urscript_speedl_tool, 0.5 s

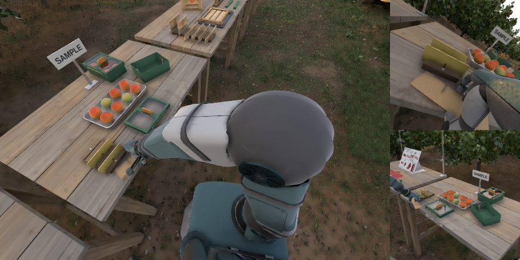R -252 596 233, -12 99 -12, -76 -1 65, 30, tips 15 15 110, 16 76 110, 6 44 65. Base. Camera 594, 0 84 54, 100 0 0

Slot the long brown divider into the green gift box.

speedl(in_tool([0.000, 0.000, 0.000, 0.00, 0.00, 0.00]), a=5)
rq_move(218)
set_thumb([0.004, 0.007, -0.006])
set_index([0.002, -0.006, -0.008])
set_middle([0.000, 0.001, -0.004])
set_base([0.000, 0.000, 0.000])
